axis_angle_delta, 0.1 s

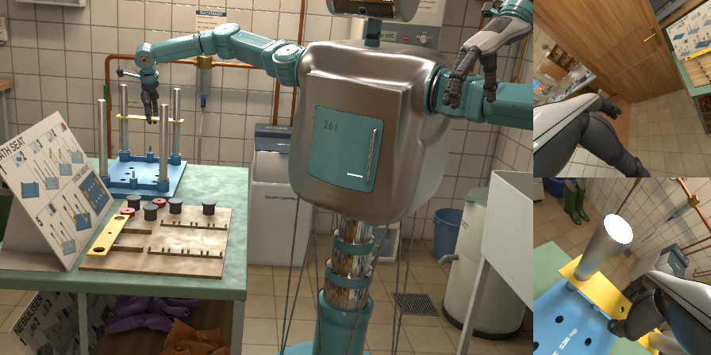R 125 -771 176, 19 30 -93, -75 -57 -34, 27, tips 15 26 124, 21 68 125, 4 66 125. L 354 360 474, 1 0 -100, -97 26 -1, 96, tips 15 12 123, 21 -106 124, 4 -106 125. Base. Camera 1266 641 610, -75 -58 -33, -63 77 8

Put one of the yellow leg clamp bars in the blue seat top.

right position: 0.0 0.0 -4.9; rotation: -0.99 0.12 -0.03 0.2; gripper: 1.2; thumb: 0.0 0.5 -0.1; index: 0.0 -0.4 -0.1; middle: 0.0 0.1 0.0
left position: 0.0 0.0 0.0
